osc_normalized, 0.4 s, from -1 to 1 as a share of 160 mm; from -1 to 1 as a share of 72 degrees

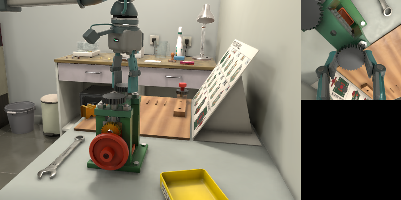R 778 97 175, 0 0 -100, -79 61 0, 48. Base. Camera 931 -569 336, -13 95 -28, 99 14 3

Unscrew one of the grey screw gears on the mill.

[0.000, 0.000, 0.000, 0.000, 0.000, 0.648, 0.20, 0.000, 0.000, 0.000]
